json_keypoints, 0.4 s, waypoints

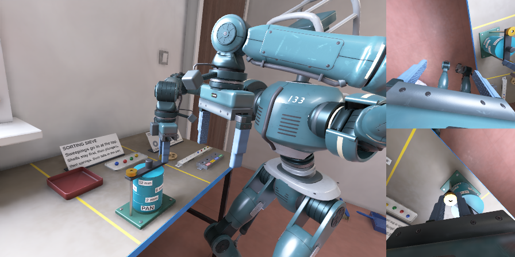R 473 -108 158, -1 1 -100, 8 100 1, 27. L 457 150 290, 0 0 -100, 0 -100 0, 110. Base. Camera 690 461 439, -46 -84 -28, -88 46 10
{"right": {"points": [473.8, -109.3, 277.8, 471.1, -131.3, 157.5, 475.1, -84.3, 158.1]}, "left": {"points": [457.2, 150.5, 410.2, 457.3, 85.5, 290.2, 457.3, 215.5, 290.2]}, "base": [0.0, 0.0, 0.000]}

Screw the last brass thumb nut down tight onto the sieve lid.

{"right": {"points": [472.6, -109.2, 277.9, 455.5, -119.6, 157.7, 490.4, -96.0, 158.1]}, "left": {"points": [457.2, 150.5, 410.6, 457.3, 85.5, 290.6, 457.3, 215.5, 290.6]}}
